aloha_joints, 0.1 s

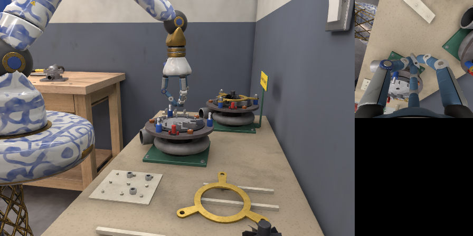R joints -59 30 -24 102 13 50 24, 425 291 113, 4 -1 -100, 100 8 4, 7, tips 0 -10 145, 14 7 147, -8 4 145. Torso joints 522. Base. Camera 580 -574 317, -17 94 -28, 98 18 1
[-1.022, 0.520, -0.427, 1.782, 0.227, 0.865, 0.419, 0.05, 0.000, -0.010, 0.145, 0.014, 0.007, 0.147, -0.008, 0.004, 0.145, 0.522, 0.000, 0.000, 0.000]

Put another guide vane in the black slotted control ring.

[-1.035, 0.513, -0.533, 1.797, 0.269, 0.879, 0.711, 0.00, 0.001, -0.006, 0.143, 0.001, -0.001, 0.140, 0.000, 0.006, 0.142, 0.522, 0.000, 0.000, 0.000]
